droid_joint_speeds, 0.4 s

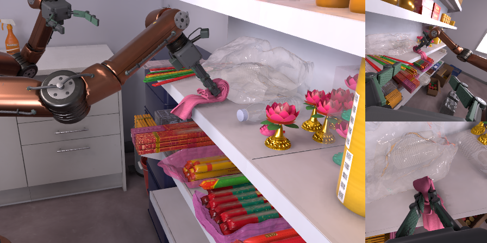R joints 82 39 -28 55 -134 83 19, 870 -210 1119, 62 1 -78, 1 -100 0, 12. L joints 41 54 15 116 -81 76 -14, 514 176 1264, 50 -81 -30, -86 -50 -7, 138. Torso joints 359. Camera 411 -1279 1491, 29 87 -39, 95 -31 1

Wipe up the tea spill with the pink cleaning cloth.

[-0.13, 0.21, 0.06, 0.13, 0.12, 0.01, -0.10, 0.95, 0.00, 0.00, 0.00, 0.00, 0.00, 0.00, 0.00, 0.00, 0.000]
